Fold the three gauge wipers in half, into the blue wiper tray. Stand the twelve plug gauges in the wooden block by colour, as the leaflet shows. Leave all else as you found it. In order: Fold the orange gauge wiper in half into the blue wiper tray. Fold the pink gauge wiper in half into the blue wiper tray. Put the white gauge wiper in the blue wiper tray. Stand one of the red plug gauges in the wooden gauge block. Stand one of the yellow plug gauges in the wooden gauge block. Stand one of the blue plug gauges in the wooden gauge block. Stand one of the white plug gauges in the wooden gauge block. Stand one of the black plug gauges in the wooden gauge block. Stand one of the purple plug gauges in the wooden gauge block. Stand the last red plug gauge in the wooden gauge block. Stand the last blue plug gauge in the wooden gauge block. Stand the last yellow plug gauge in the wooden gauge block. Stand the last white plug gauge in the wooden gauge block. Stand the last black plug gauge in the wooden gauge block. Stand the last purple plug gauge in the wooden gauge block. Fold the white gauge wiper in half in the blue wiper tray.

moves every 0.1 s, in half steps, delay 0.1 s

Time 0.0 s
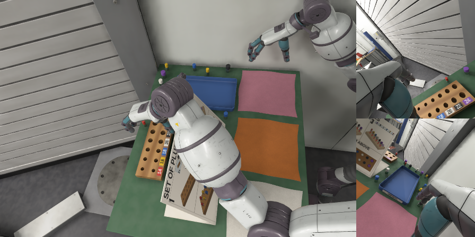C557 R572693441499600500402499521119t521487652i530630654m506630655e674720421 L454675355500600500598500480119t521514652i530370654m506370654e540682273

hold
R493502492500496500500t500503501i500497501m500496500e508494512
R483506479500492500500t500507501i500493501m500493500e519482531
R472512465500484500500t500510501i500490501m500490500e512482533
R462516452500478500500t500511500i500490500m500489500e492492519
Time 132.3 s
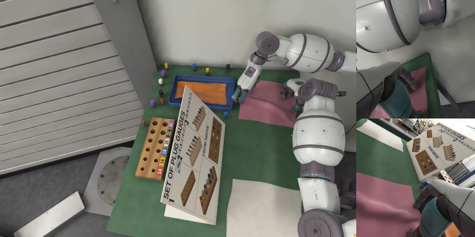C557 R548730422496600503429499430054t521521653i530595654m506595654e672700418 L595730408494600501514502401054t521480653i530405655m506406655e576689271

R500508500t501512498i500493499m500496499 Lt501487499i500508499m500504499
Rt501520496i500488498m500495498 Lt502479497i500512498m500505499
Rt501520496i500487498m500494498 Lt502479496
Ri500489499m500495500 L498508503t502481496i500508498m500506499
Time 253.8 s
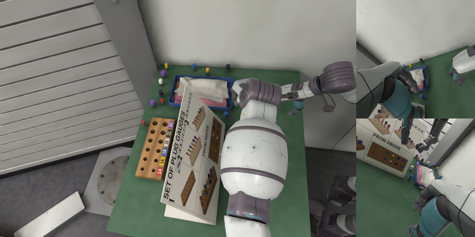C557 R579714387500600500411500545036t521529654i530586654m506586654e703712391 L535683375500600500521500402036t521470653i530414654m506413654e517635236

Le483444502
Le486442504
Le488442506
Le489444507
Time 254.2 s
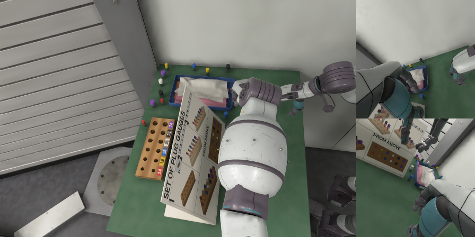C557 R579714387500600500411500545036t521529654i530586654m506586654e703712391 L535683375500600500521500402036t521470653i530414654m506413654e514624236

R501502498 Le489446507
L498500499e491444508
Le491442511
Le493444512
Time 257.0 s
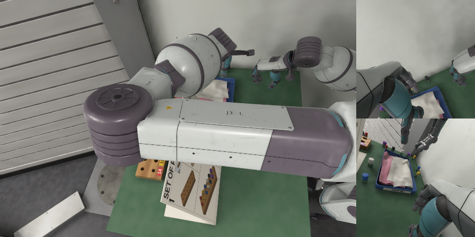C557 R568714425501600500426501567036t521529654i530586654m506586654e689712396 L522684426500600500495500400036t521470653i530414654m506413654e465587306

hold
hold
hold
hold
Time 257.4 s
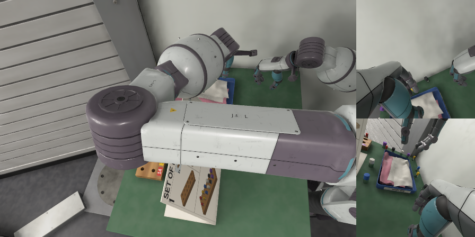C557 R569713423500600500426500567036t521529654i530586654m506586654e690712396 L524683423500600501495501400036t521470653i530414654m506413654e465587305

hold
hold
hold
hold
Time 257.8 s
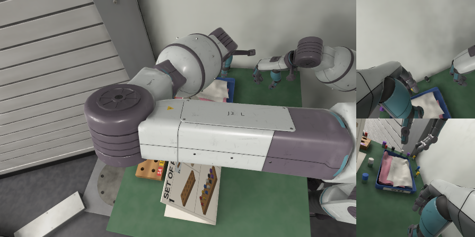C557 R569714424500600500426500567036t521529654i530586654m506586654e690712396 L523683424500600500495500400036t521470653i530414654m506413654e465587306

L481502505t500498500i500501500m500501500
L461502510t500499500i500499500m500499500
L439504513t501494499i500503500m500501500
L424506516500502500500t500499500i500501500e502486491
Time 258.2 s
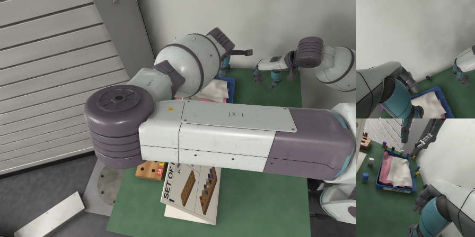C557 R569714424500600500426500567036t521529654i530586654m506586654e690712396 L518683425500600500495500400035t521469653i530414654m506413654e465586304

L413510520t500499500i499500500m500500501e501482496
L406510522500502500500t500493498i500503499m500502499
L403516522t500501500i500501500m500501500
L401512521t500499500
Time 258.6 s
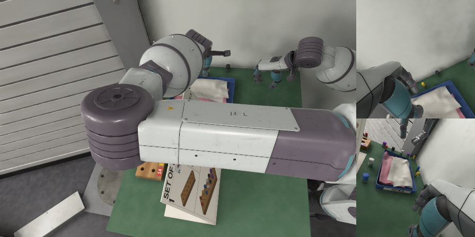C557 R569714424501600500426500567036t521529654i530586654m506586654e690712396 L502685428500600500493500400030t522466653i530415654m506414655e465584304

L404516521t500495499i500503499m500502499
L404518518t501487497i500508498m500505499e501512508
L403520510t500502500i500499500m500500501e499520502
L403518497t499508502i500497502m500500501e496528486
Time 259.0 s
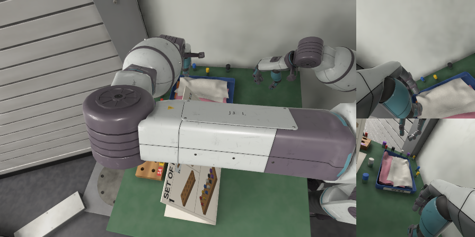C557 R569714424500600500426500567036t521529654i530586654m506586654e690712396 L482689433500600500493500400020t522459651i530420653m506417653e465586305

L408528478500500500500i500496502e493540474
L409524466t500505501e495538465
L411520457e495534458
L417526450e496536456
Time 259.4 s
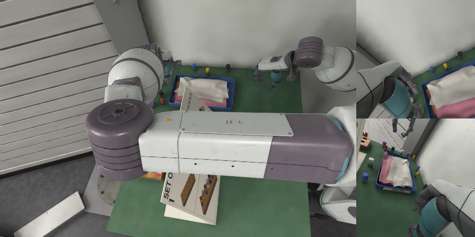C557 R569714424500600500426500567036t521529654i530586654m506586654e690712396 L462693429500600500493500400029t521467653i530417655m506417654e464592300

L422530443e498536455
L425528443e501532454
L433534436e502532456
L440544431e502534456
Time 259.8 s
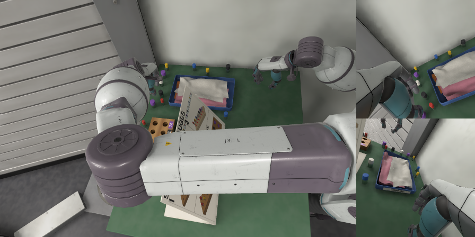C557 R569714424500600500426500567036t521529654i530586654m506586654e690712396 L444699417500600500493500400030t521467653i530417655m506417654e464602289

L446544429e503532454
L454548430e504534457
L461548433e506530461
L471542444e505524468
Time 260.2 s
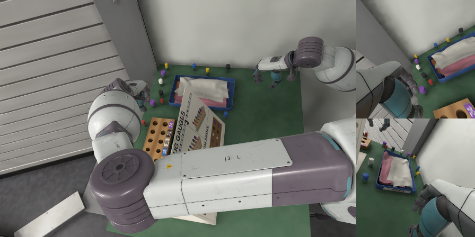C557 R569714424500600500426500567036t521529654i530586654m506586654e690712396 L433709402500600500493500400030t521467653i530417655m506417654e465608279

L481534457e504518475
L491528470e502514484
L494512485
hold
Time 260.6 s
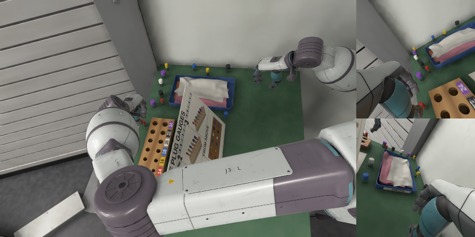C557 R569714424500600500426500567036t521529654i530586654m506586654e690712396 L430716394500600500493500400030t521468653i530417655m506417654e465611276

hold
hold
L500506503
L500512503500502500500
L500522503
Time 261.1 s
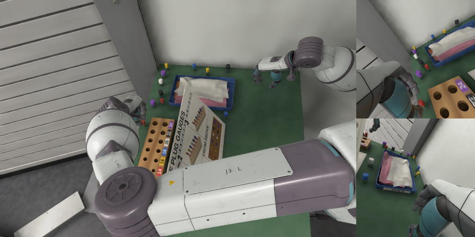C557 R569714424500600500426500567036t521529654i530586654m506586654e690712396 L430716394500600500493500400030t521468653i530417655m506417654e466611276

L500528503
L502532501
L499530502
L499522502
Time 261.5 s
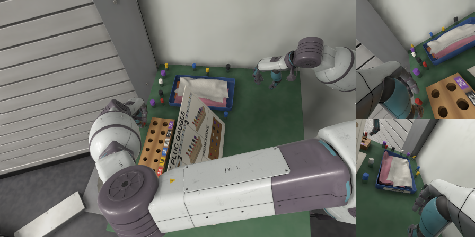C557 R569714424500600500426500567036t521529654i530586654m506586654e690712396 L430722394500600500493500400030t521468653i530417655m506417654e466615278

L500516500
hold
hold
hold
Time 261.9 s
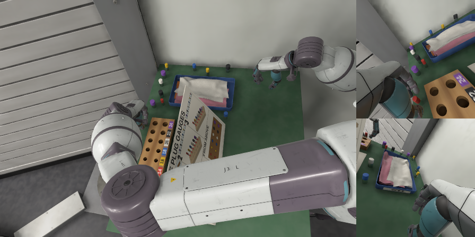C557 R569714424500600500426500567036t521529654i530586654m506586654e690712396 L430725394500600500493500400030t521468653i530417655m506417654e466617279

L503500500t500498500i500503500m500502500
Lt500495500i500506500m500505500
L503500500t500495500i500506500m500505500
Lt500495500i500506500m500505500
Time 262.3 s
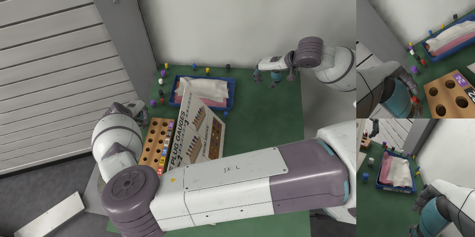C557 R569714424500600500426500567036t521529654i530586654m506586654e690712396 L430725394500600500493500400023t522465653i530421655m506420655e466617278

Lt500496500i500506500m500505500
Lt500496500i500506500m500505500
Lt500496500i500507500m500505500
Lt500496500i500507500m500505500
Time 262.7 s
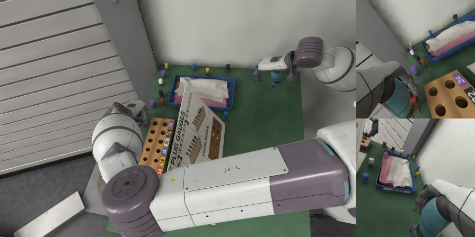C557 R569714424500600500426500567036t521529654i530586654m506586654e690712396 L430725394500600500493500400012t522459653i530428655m506426655e466617278

Lt500496500i500507499m500505500
Lt500501500i500501499m500505500
Lt500497499i500504499m500501499
Lt501487496i500508497m500503498
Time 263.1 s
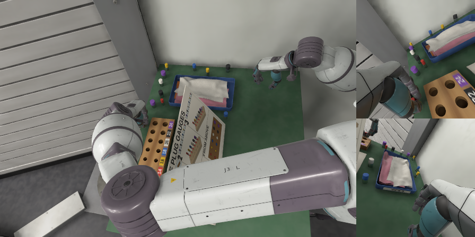C557 R569714424500600500426500567036t521529654i530586654m506586654e690712396 L430725394500600500493500400005t522458653i530434655m506431655e466617278

Lt501482494i499512496m500504497
Lt501481494i499511495m501506497
L500500500t501483494i499509496m501508496
L500498500m501510495
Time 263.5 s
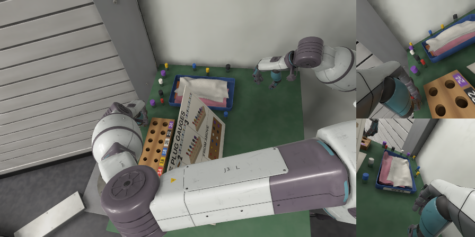C557 R569714424500600500426500567036t521529654i530586654m506586654e690712396 L430725394500600500493500400000t522452652i529440653m505429655e466617278

L500488500m501511495e498488499
L500472500t501485495i500509497m501510496e498478493
L500452497t502483494i500509496m501509496e498470486
L500442490i499510496
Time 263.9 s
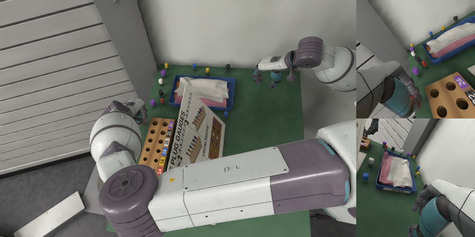C557 R569714424500600500426500567036t521529654i530586654m506586654e690712396 L430720394500600500493500400000t522453652i530440653m506429655e465613277

L503450467502500501500
L507472437502502504500
L508486419503504505500t502481493i500511495m501510496
L509488418506504505500t502482493
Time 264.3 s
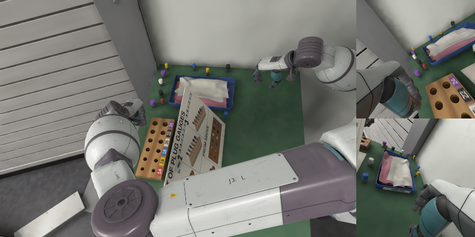C557 R569714424500600500426500567036t521529654i530586654m506586654e690712396 L431713385497600501492501400000t522453652i529440653m505429655e467609268

L509492418505502504500t502480493e524490419
L509496418503502505500t502481493e524488425
L507494421503504505500
L508498419t501483494i498509496m501509496
